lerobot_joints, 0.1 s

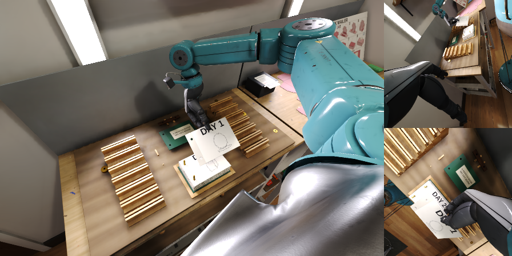R joints 97 59 -103 93 101 -98 39, 365 -343 980, -86 2 -51, 51 -9 -86, 0, tips 17 42 123, 22 55 125, 4 54 124. L joints 58 95 -50 124 114 -59 -36, 361 330 1055, 0 0 -100, -49 87 0, 96, tips 15 12 123, 21 -106 124, 4 -106 125. Torso joints 334. Base. Head -42 48. Camera 117 -53 1389, 50 -45 -74, -67 -74 0
{"right_j1.pos": 96.9, "right_j2.pos": 58.7, "right_j3.pos": -102.9, "right_j4.pos": 93.3, "right_j5.pos": 100.6, "right_j6.pos": -97.7, "right_j7.pos": 38.5, "right_grip.pos": 0, "right_thumb_x.pos": 16.7, "right_thumb_y.pos": 42.2, "right_thumb_z.pos": 123.5, "right_index_x.pos": 22.1, "right_index_y.pos": 55.2, "right_index_z.pos": 125.2, "right_middle_x.pos": 3.6, "right_middle_y.pos": 53.8, "right_middle_z.pos": 124.4, "left_j1.pos": 57.7, "left_j2.pos": 94.7, "left_j3.pos": -50.0, "left_j4.pos": 123.7, "left_j5.pos": 114.1, "left_j6.pos": -58.5, "left_j7.pos": -36.3, "left_grip.pos": 100, "left_thumb_x.pos": 15.2, "left_thumb_y.pos": 12.0, "left_thumb_z.pos": 123.1, "left_index_x.pos": 21.2, "left_index_y.pos": -105.7, "left_index_z.pos": 124.2, "left_middle_x.pos": 4.1, "left_middle_y.pos": -106.2, "left_middle_z.pos": 125.3, "t1.pos": 334.1, "forward.pos": 0.0, "left.pos": 0.0, "turn_left.pos": 0.0, "pan.pos": -42.3, "tilt.pos": 47.6}

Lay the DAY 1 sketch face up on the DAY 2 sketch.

{"right_j1.pos": 89.2, "right_j2.pos": 48.4, "right_j3.pos": -103.7, "right_j4.pos": 77.2, "right_j5.pos": 107.7, "right_j6.pos": -100.6, "right_j7.pos": 31.2, "right_grip.pos": 0, "right_thumb_x.pos": 17.5, "right_thumb_y.pos": 58.7, "right_thumb_z.pos": 116.5, "right_index_x.pos": 20.9, "right_index_y.pos": 45.9, "right_index_z.pos": 121.4, "right_middle_x.pos": 4.4, "right_middle_y.pos": 45.7, "right_middle_z.pos": 120.1, "left_j1.pos": 57.7, "left_j2.pos": 94.8, "left_j3.pos": -50.0, "left_j4.pos": 123.7, "left_j5.pos": 114.3, "left_j6.pos": -58.5, "left_j7.pos": -36.5, "left_grip.pos": 100, "left_thumb_x.pos": 15.2, "left_thumb_y.pos": 12.0, "left_thumb_z.pos": 123.1, "left_index_x.pos": 21.2, "left_index_y.pos": -105.7, "left_index_z.pos": 124.2, "left_middle_x.pos": 4.1, "left_middle_y.pos": -106.2, "left_middle_z.pos": 125.3, "t1.pos": 334.0, "forward.pos": 0.0, "left.pos": 0.0, "turn_left.pos": 0.0, "pan.pos": -42.3, "tilt.pos": 47.6}
